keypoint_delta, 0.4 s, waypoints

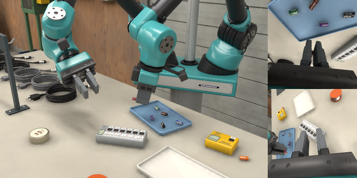R -119 300 702, 56 51 -66, -82 24 -51, 21. L 25 369 789, -21 98 8, -10 6 -99, 8. Camera 435, 0 39 92, 100 1 0

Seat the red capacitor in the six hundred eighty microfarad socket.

R513500495 L503517404395441551403443532
